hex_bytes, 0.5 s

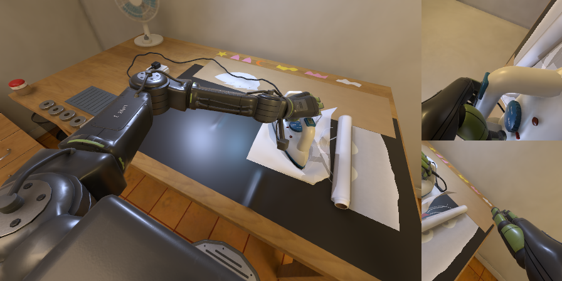R 580 294 152, 6 96 27, 22 -27 94, 30, tips 55 104 74, 27 143 97, 4 154 102, -18 145 97, -39 120 89. L 309 394 434, 35 75 56, -91 40 3, 57, tips 15 -11 124, 21 -83 125, 4 -83 125, -12 -84 122, -28 -85 109. Head 29 50. Camera 1252, 0 77 64, 100 0 0

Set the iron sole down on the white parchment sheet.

800800800800800800B1580080080080080080080080080080080080080080080080480869A80080080066D800800800800800800800800800800800800800800800800800
